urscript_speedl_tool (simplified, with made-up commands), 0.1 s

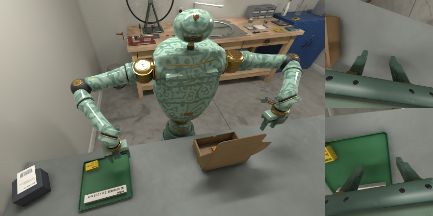R -236 741 365, 0 100 1, 95 0 31, 77. L 556 683 506, 4 100 0, 98 -4 22, 51. Base. Camera 824, -2 72 70, 100 3 0

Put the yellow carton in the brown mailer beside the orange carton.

right: speedl(in_tool([0.053, -0.271, 0.028, 0.03, 0.03, -0.05]), a=5)
right: rq_move(77)
left: speedl(in_tool([0.000, 0.000, 0.000, 0.00, 0.00, 0.00]), a=5)
left: rq_move(137)
set_base([0.000, 0.000, 0.00])
